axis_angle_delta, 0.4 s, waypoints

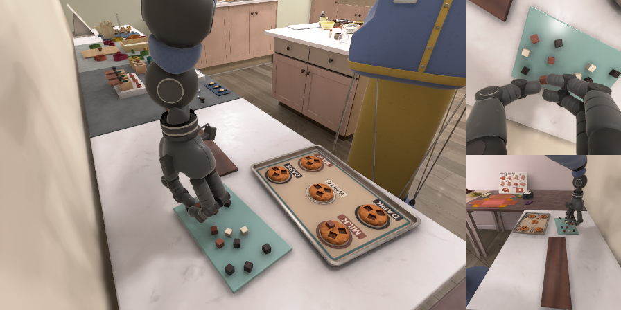R 949 -167 829, 0 1 -100, -9 100 1, 4, tips 0 -15 159, 15 14 161, -15 9 159. Camera 1164 145 1219, -60 -55 -58, -66 75 -5

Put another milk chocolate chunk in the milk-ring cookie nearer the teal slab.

position: -8.1 13.5 1.3; rotation: -0.02 0.01 1.00 9.3; gripper: 0.0; thumb: 0.0 0.2 -0.1; index: 0.0 -0.4 -0.2; middle: 0.0 0.0 0.0
